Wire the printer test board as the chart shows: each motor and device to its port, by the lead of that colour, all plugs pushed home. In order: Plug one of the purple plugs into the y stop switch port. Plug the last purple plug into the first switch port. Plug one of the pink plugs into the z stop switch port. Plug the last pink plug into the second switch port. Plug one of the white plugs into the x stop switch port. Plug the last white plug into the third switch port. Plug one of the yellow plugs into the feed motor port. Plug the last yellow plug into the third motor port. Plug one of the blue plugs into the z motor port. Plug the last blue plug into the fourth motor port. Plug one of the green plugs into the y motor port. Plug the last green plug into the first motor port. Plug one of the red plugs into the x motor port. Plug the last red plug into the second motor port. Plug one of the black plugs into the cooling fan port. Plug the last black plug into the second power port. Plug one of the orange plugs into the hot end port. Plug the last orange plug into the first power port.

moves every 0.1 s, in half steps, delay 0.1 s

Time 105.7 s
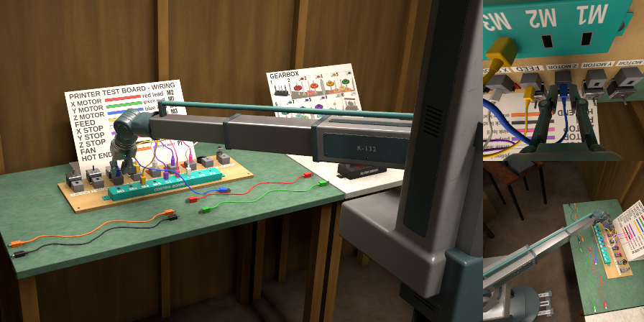C523 R407704698475587543413499451021e443652662

R526412455
R534398436
R539396420500500500503
R543410399
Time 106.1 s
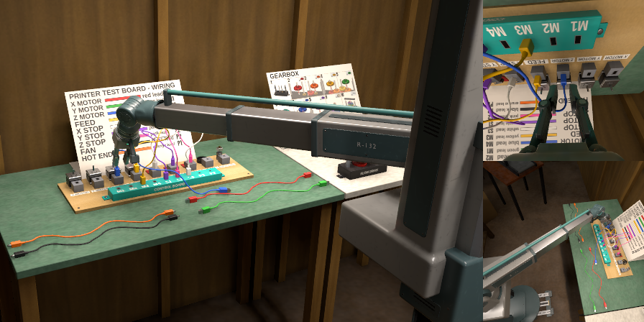C523 R411691691475587543413499451021e448639655

R546430387
R556456379496494495500
R568474387490484486500
R581496419480470475500
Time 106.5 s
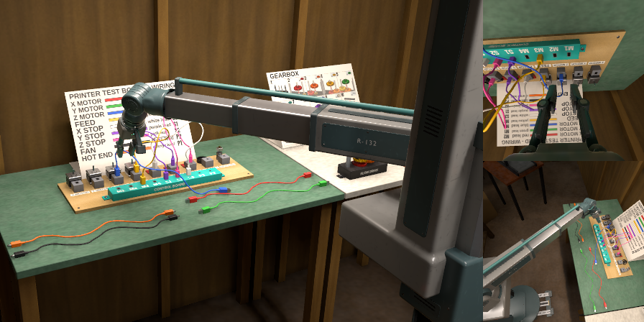C523 R419677672474587542413499450024e457627638

R588512459472458466500
R589526498469452459500
R587534520468448458500
R585536531467448455500
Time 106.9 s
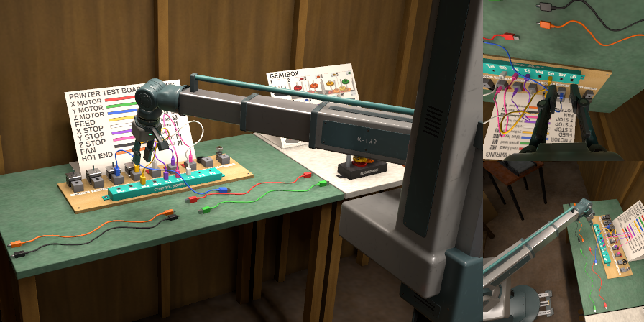C523 R434678662484595525426505432024e466623637

R585538538467448455500
R586538543471448453500
R587538546474448452500
R587538549477448450500
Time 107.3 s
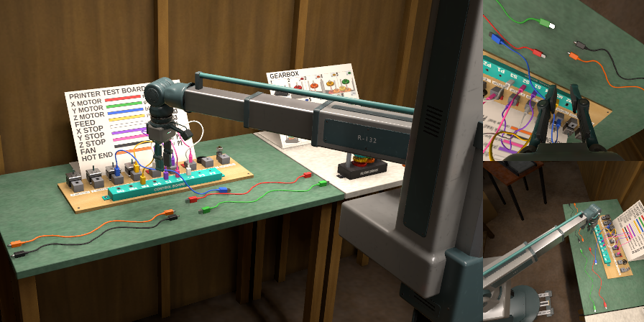C523 R449684668505600505453507412024e468627652

R588540556481448448500
R587540561487448446500
R587542568492448445500
R587540572500448445500
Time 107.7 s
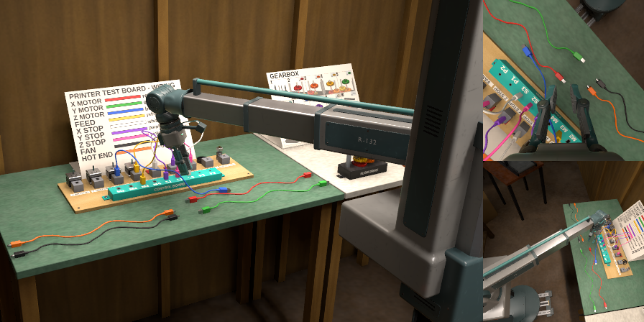C523 R465691677535594500485505401024e466636663

R586540574501448446500
R581538573503450447500
R575536569502452452500
R559528557504462460500
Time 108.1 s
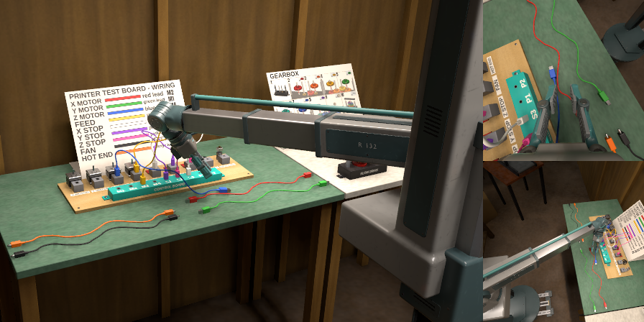C523 R480698689560578514518504402024e466650667

R542522541504472472500
R524512525504484483500
hold
hold
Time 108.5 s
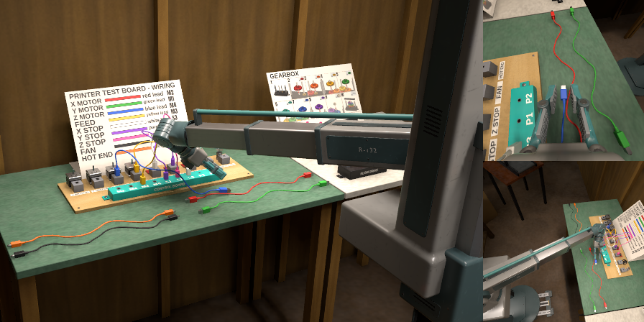C523 R489702697571565527536500407024e469660667

hold
hold
R500516500503498492500
R498534499506498483500
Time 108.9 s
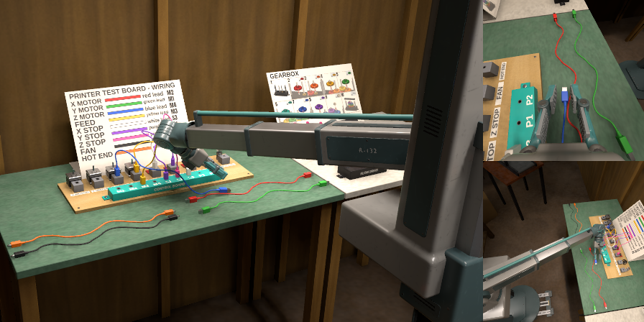C523 R489702697571564529537500407024e469660667

R498552499511498476500
R497560498512500474500
R498552499507500481500
R498542499
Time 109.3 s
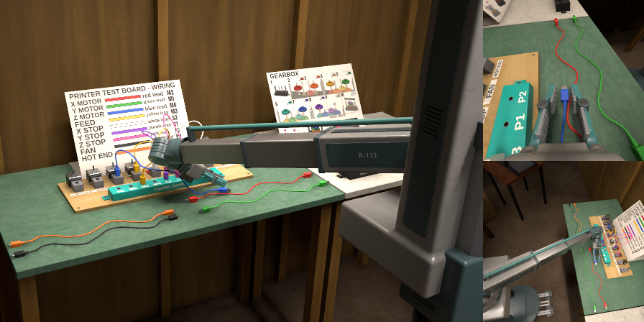C523 R489711697579552532538500408024e465672666

R501524498
hold
hold
hold
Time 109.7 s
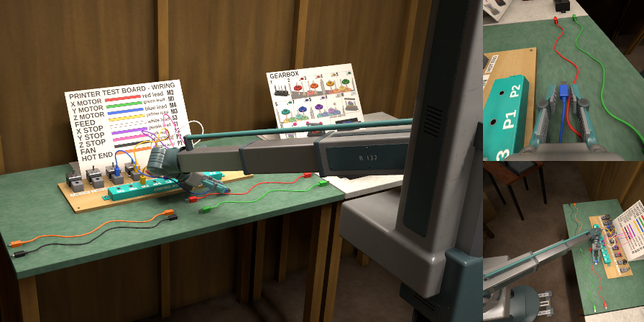C523 R489715697580550533538500408024e463680665

R500500500500500500476
hold
hold
hold
hold
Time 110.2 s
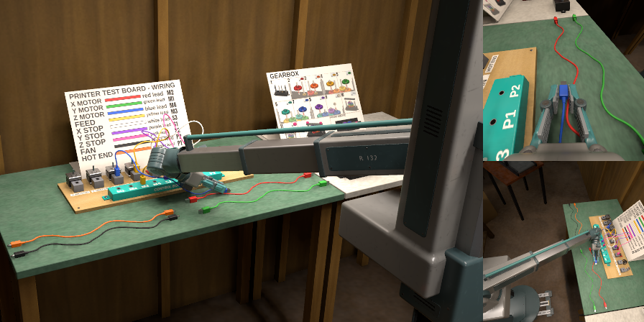C523 R489715697580550533538500408016e463680665

hold
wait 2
R498478499502502501500
R495458492501508506500
R487450475505526518500
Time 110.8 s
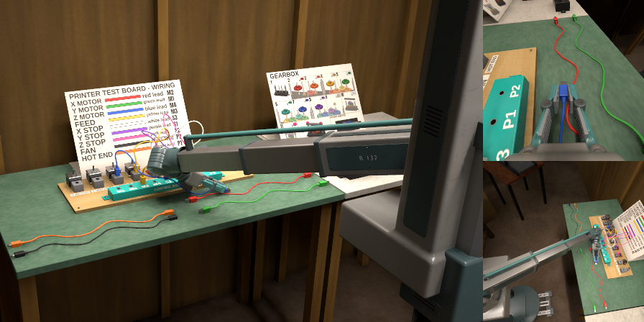C523 R489715697580550533538500407015e463679665

R478460457508544531500
R470470443512558541500
R466474438514562545500
R464476437515566543500
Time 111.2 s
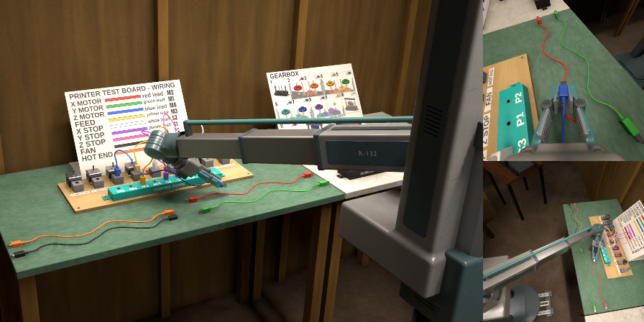C523 R485707691577561518516509402015e462666667

R464476437517566540500
R464476437517568532500
R465478435514568526500
R464478437512570522500
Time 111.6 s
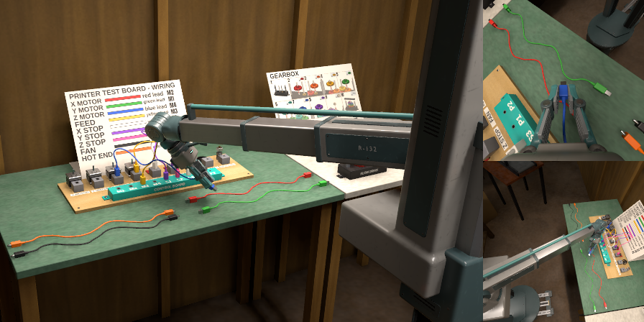C523 R479703680563578498474518405015e464654667

R464478437509570520500
R464476437508570521500
R463476439508570521500
R463476443511568524500
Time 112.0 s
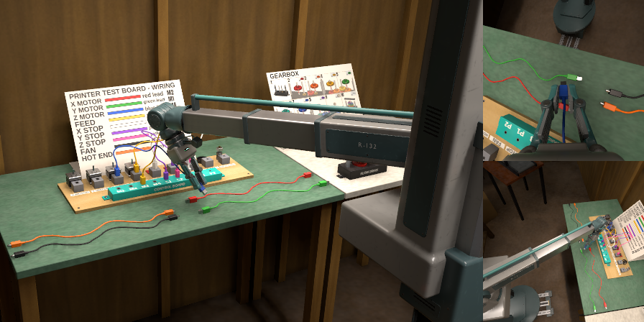C523 R473699668548586480435518426015e467647666

R462480447514568526500
R462482459520568525500
R463484469523570520500
R462488485526570514500
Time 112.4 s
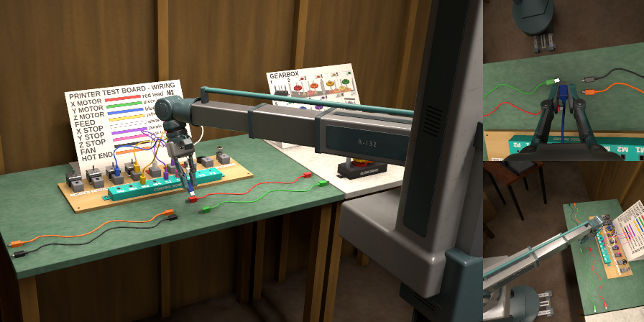C523 R466695659524593473409512460015e473639661

R462492497527570510500
R463494510527568506500
R465496518528568501500
R466498528529568495500
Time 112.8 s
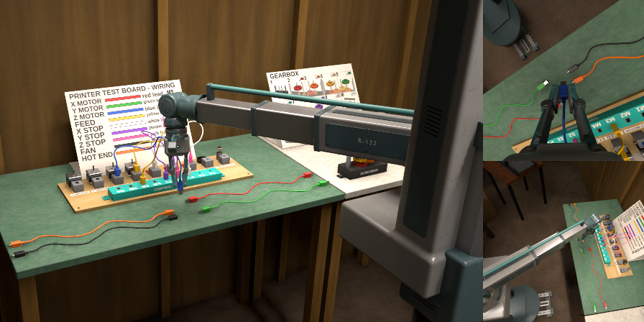C523 R460693658508598482400508503015e476635655

R464500534529570492500
R464502541528570489500
R466504545529568488500
R466506549529568488500
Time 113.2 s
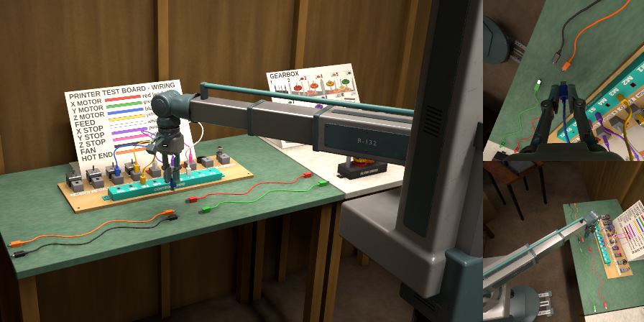C523 R454693663507600496411508545015e471634653

R461508553529566485500
R451514569529562485500
R442520584528552482500
R439524592522534483500
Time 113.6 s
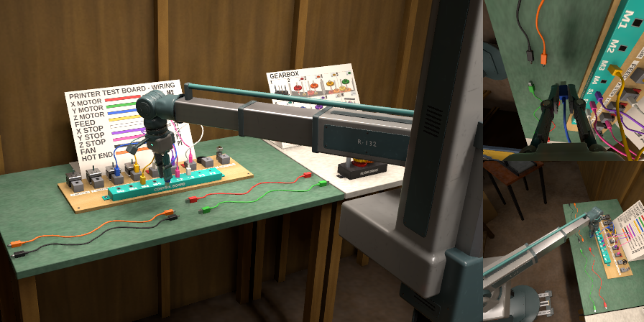C523 R447694673516598508437504577015e459636656

R441526588515516488500
R455522571507504493500
R468516553
R482508531
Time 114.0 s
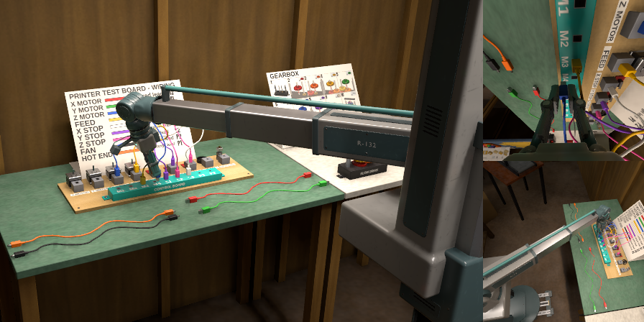C523 R437698688526595515450500586015e443642667

hold
hold
hold
hold
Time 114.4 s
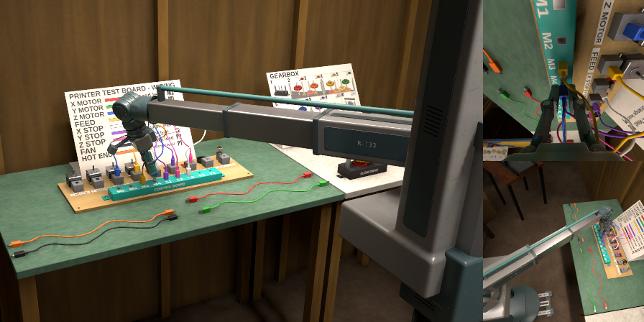C523 R434699692527595516449500586015e441643670

hold
R500508500
R500514500501500498500
R500518500
R500516500
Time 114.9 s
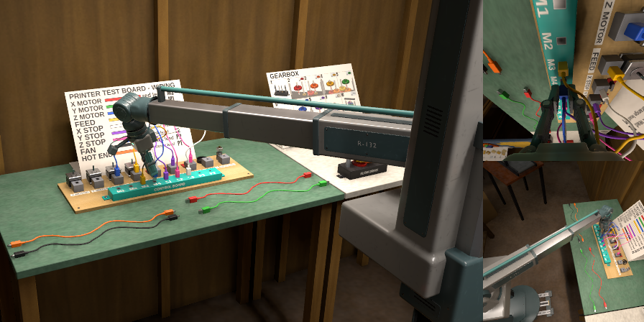C523 R435700692527595516449500586015e441644670

R500512500
hold
hold
hold
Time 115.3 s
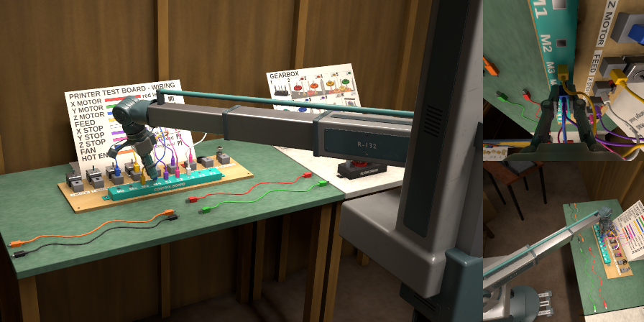C523 R434702692527595516449500586015e440646670

R500512500
R500520500
R500528500
R500530500
hold
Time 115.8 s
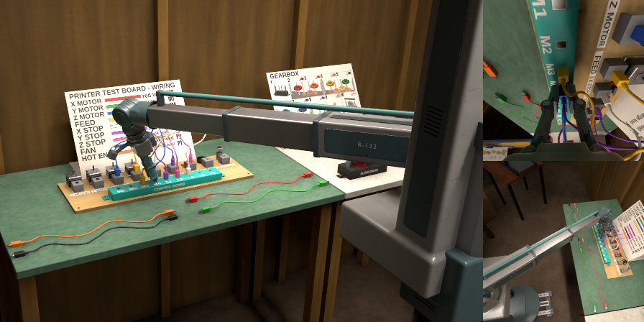C523 R434704692527595517449499586015e440647670

hold
R500512500
R500506500
R502502501
